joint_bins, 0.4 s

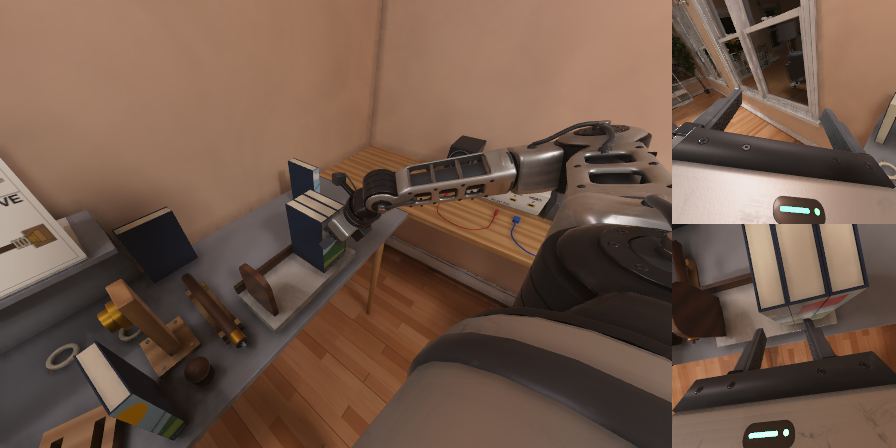R joints 81 83 -100 123 -123 48 42, 433 -325 954, 52 10 -85, 18 -98 -1, 53. L joints 12 5 91 140 35 -72 125, 175 622 1144, 55 83 -7, 74 -52 -43, 110. Torso joints 473. Base. Head -40 40. Camera 105 -55 1356, 58 -50 -64, -65 -76 0

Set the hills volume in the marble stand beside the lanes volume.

153 138 159 140 174 170 105 125 128 128 128 128 128 128 128 255 128 128 128 128 128 128
